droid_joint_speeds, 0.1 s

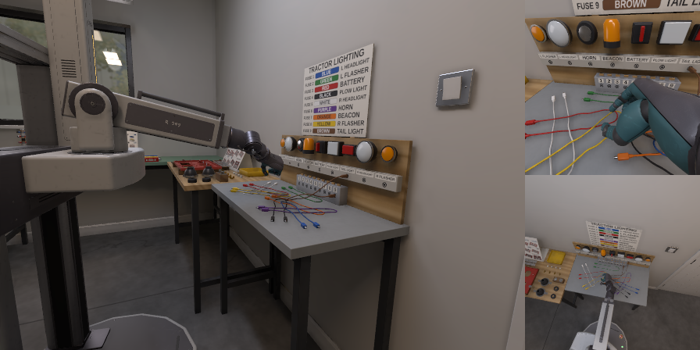R joints -12 78 10 44 -35 -4, 632 246 891, 2 64 -77, 100 4 6, 10, tips 15 27 121, 15 68 123, 7 36 87, -8 31 78, -18 32 70. Torso joints 634. Base. Camera 334 -853 1074, 23 96 -17, 97 -23 2

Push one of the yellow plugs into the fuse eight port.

[-0.06, -0.09, 0.029, 0.49, -0.41, -0.79, 0.90, 0.000, 0.000, 0.000, 0.000, 0.000, 0.000, 0.000, 0.000, 0.000, 0.000, 0.000, 0.000, 0.000, 0.000, 0.000, 0.000, 0.000, 0.000, 0.00]
